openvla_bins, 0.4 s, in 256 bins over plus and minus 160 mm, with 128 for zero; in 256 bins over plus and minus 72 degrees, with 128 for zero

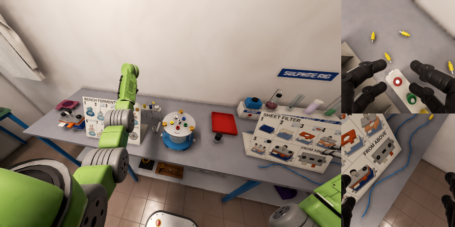R 680 200 440, 53 42 74, 39 65 -65, 126, tips 18 -74 147, 18 74 147, -18 74 147, -18 -74 147. L -304 -151 863, -34 31 89, 79 -42 44, 32, tips 18 24 147, 18 -24 147, -18 -24 147, -18 25 147. Base. Camera 1572, 0 -71 -70

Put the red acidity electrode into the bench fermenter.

128 128 128 128 128 128 255 128 128 128 128 128 128 128 128 128 128 128 128 123 162 166 129 127 127 65 128 128 128 128 128 128 128 128 128 128 128 128 128 128 128
